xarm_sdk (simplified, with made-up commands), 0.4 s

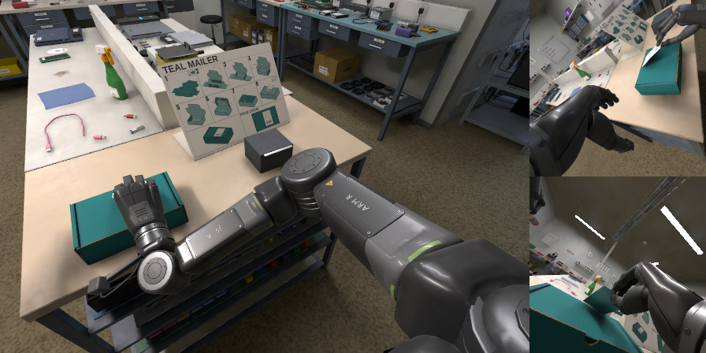R 561 50 129, 90 8 -42, 42 4 91, 0, tips 16 41 123, 21 53 125, 5 52 125, -12 49 121, -27 50 109. L 568 344 171, 13 -12 -98, -70 70 -17, 83, tips 15 2 125, 21 -96 126, 4 -95 125, -12 -96 122, -27 -95 107. Base. Head -27 42. Camera 76 -35 546, 65 -34 -68, -45 -89 1
right.set_servo_cartesian([560.8, 49.7, 129.4, 114.9, 0.1, 94.8])
right.set_gripper_position(0)
right.move_thumb(15.7, 41.1, 123.2)
right.move_index(21.4, 52.7, 124.8)
right.move_middle(4.6, 51.8, 125.1)
right.move_ring(-12.2, 49.5, 121.0)
right.move_little(-27.3, 49.6, 109.5)
left.set_servo_cartesian([567.7, 343.8, 170.6, -169.9, 0.2, -135.0])
left.set_gripper_position(733)
left.move_thumb(15.0, 2.3, 124.5)
left.move_index(20.7, -95.7, 126.0)
left.move_middle(4.1, -95.4, 125.5)
left.move_ring(-12.4, -96.0, 121.6)
left.move_little(-27.2, -94.7, 107.1)
base.move(0.0, 0.0, 0.0)
head.move(-27.0, 41.9)

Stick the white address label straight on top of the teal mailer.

right.set_servo_cartesian([544.9, 48.3, 93.3, 115.0, 0.1, 94.9])
right.move_thumb(15.7, 47.1, 121.2)
right.move_index(20.5, 48.2, 123.1)
right.move_middle(4.6, 47.7, 122.1)
right.move_ring(-11.7, 48.9, 121.1)
right.move_little(-27.1, 50.3, 109.4)
left.set_servo_cartesian([567.7, 343.9, 170.4, -169.9, 0.2, -135.0])
left.set_gripper_position(737)
left.move_thumb(15.0, 2.2, 124.6)
left.move_middle(4.1, -95.6, 125.5)
left.move_ring(-12.4, -96.2, 121.6)
left.move_little(-28.1, -96.7, 106.2)
base.move(-0.2, 0.0, 0.0)
head.move(-26.9, 42.0)
